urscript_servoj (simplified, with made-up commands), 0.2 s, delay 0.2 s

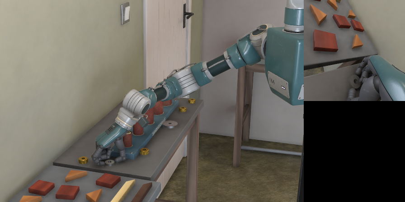R joints 54 27 -61 84 34 -66 41, 653 -56 -4, 0 0 -100, 99 16 0, 21, tips 16 21 106, 17 71 107, 6 43 74, -10 41 65, -21 39 59. Torso joints 667. Base. Camera 896 1414 752, -24 -91 -34, -97 25 0
servoj([0.9462, 0.4791, -1.0734, 1.4580, 0.5939, -1.1507, 0.7174])
rq_move(199)
set_thumb([0.016, 0.021, 0.106])
set_index([0.017, 0.071, 0.107])
set_middle([0.006, 0.043, 0.074])
set_ring([-0.010, 0.041, 0.065])
set_little([-0.021, 0.039, 0.059])
set_torso([0.667])
set_base([0.000, 0.000, 0.0000])

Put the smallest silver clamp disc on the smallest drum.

servoj([0.9431, 0.4804, -1.0734, 1.4561, 0.5931, -1.1465, 0.7161])
rq_move(217)
set_thumb([0.017, 0.026, 0.106])
set_index([0.017, 0.067, 0.107])
set_middle([0.006, 0.044, 0.074])
set_ring([-0.010, 0.040, 0.066])
